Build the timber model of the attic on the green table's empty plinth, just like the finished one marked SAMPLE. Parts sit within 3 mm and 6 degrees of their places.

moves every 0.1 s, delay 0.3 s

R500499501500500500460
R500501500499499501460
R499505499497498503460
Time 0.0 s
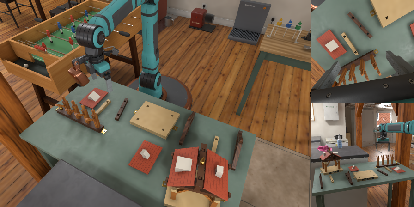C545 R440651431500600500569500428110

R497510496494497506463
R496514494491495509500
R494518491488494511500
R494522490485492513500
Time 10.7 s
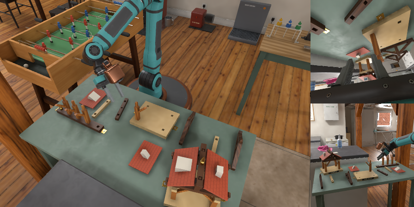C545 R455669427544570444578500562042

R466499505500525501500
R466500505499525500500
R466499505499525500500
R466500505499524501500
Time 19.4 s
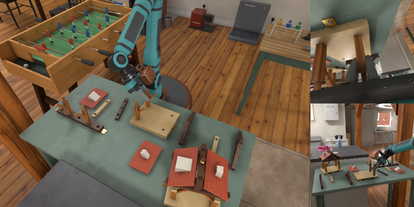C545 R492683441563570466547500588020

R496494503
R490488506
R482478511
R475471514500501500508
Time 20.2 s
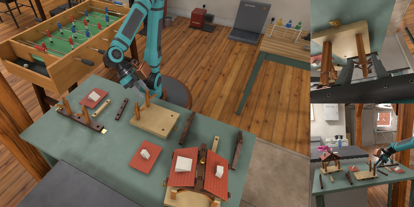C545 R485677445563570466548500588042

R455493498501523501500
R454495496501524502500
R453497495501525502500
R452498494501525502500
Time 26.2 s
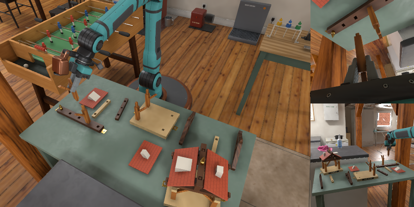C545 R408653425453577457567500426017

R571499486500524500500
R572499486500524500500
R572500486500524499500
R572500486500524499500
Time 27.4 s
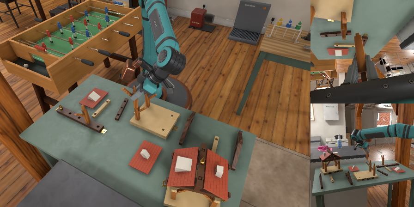C545 R481651410436577506489499401017

R539551495501521499500
R526551497501516499500
R513542500500510499500
R506530501500505499500
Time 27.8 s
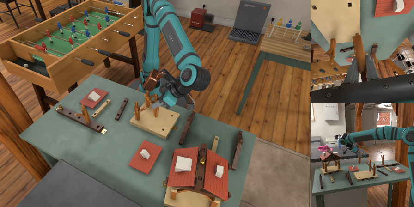C545 R499660406439576521466499406017

R502516502
hold
hold
hold
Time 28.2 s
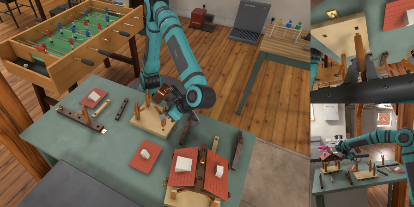C545 R506676405443576530453500412017

hold
R499503501
R498508501499501500500
R498513501
R499515501
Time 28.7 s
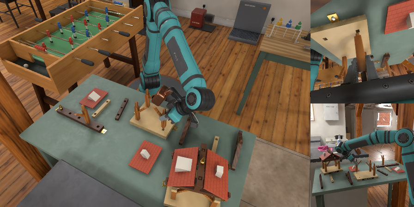C545 R506677405444577530452500412017

R500514501
R500511501
R500506501
hold
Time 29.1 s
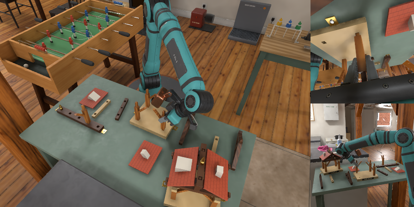C545 R505681405444577531452500412017

hold
R500501501500500499517
hold
hold
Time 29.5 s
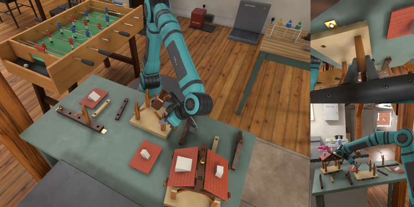C545 R505683405444577531452499412017

R500498502499500500500
R501497501
R504493499
R509486496
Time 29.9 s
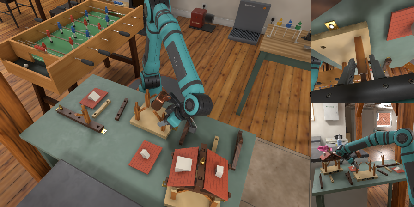C545 R505684405444577531452500412034

R516476493
R522468490500500500508
R521461489500498500500
R513459491500494500500
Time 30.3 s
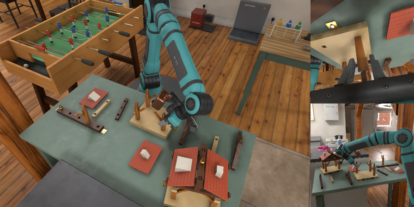C545 R507682405444577530452499412034

R496461497500489499500
R480466504500484499500
R464473509499480499500
R454481512499477499500
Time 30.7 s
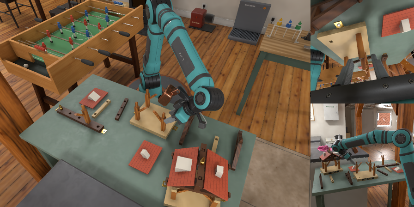C545 R513671401444577529454499411042

R449488514499476499500
R447493514499476499500
R447497515499475499500
R447500515500475499500
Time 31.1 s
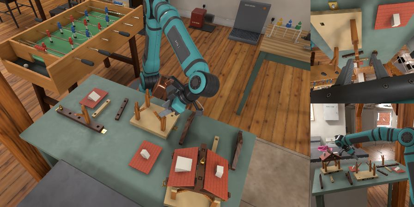C545 R504662402440578517473500404042

R447502515500475499500
R447503515500475499500
R447503515500475498500
R447503516500475498500
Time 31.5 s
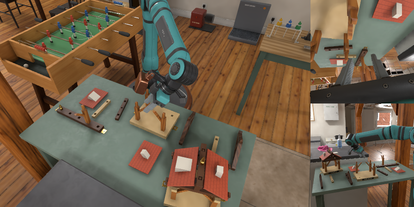C545 R486661407439579500500500400042

R448503516500476498500
R448503516499476499500
R448503515499476499500
R448504516500475499500
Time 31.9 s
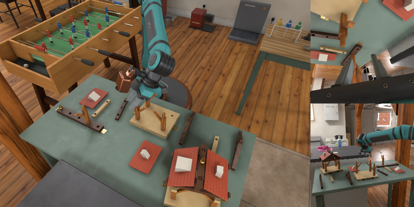C545 R469662411443581484528501404042

R448504516500475499500
R449504516500475499500
R449504516500476499500
R449504515500476500500
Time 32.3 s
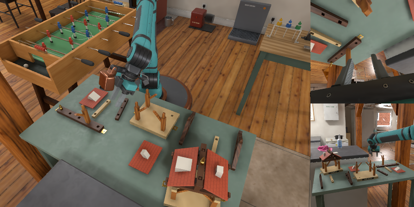C545 R452664416451582469553500415042

R451506514501477500500
R455508511501479500500
R463513505501484500500
R471518498500489500500
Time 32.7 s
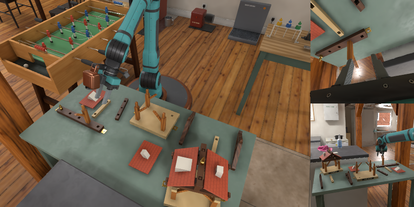C545 R435666421463583458575499434042

R481519494
R489516493
R495509496500499501500
hold
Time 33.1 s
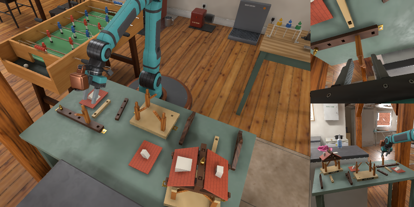C545 R422670423473584452587500450042

R500501500
hold
hold
hold
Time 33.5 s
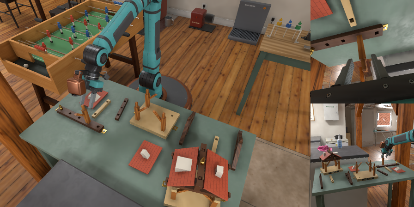C545 R419674421474583451588500452042

R499503499
R498508496
R495515492500500499500
R494519489
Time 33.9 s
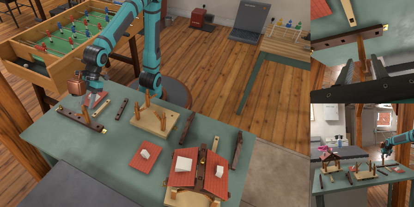C545 R419675420474583451588500452042

R494519489
R495516491
R497511493
R498507496
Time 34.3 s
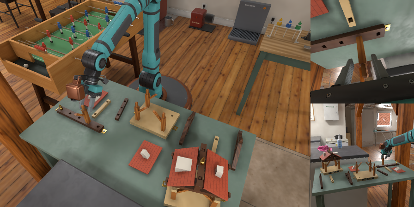C545 R417681417474584452588500452042

R499503498
hold
hold
R500499501500500500460
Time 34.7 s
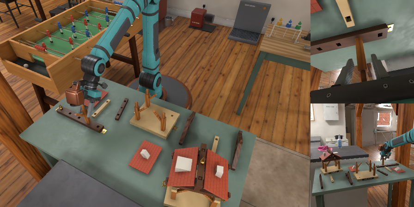C545 R416684415474584452588500452042

R500499501500500500460
R500499501500500500468
hold
hold
